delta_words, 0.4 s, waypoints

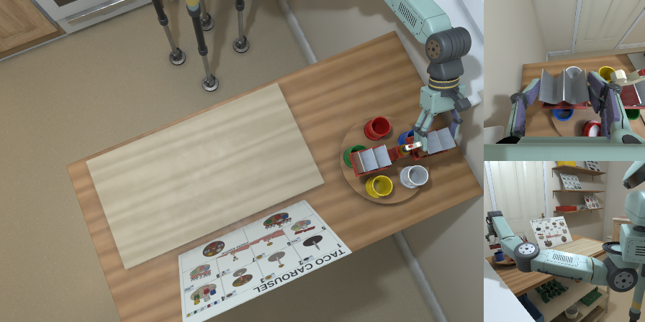R 514 919 219, 20 67 -72, -96 0 -27, 80. Base. Camera 1120, 0 99 17, 100 0 0

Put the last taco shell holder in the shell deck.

R left 1 down 8 near 1 close 9 B500500500
